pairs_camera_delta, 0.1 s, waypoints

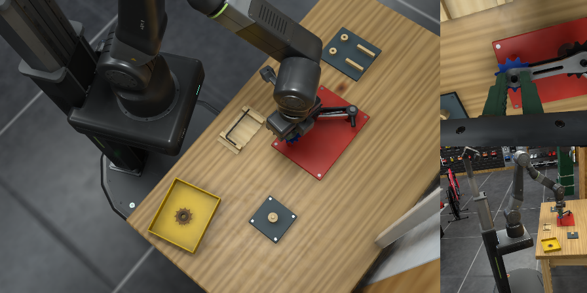R 159 -35 1081, 9 34 94, 75 -64 15, 15. Camera 1109, -9 -34 -94

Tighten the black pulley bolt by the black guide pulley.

position x=+3 y=-9 z=-11 rotation rx=-0.1 ry=-0.1 rz=-0.3
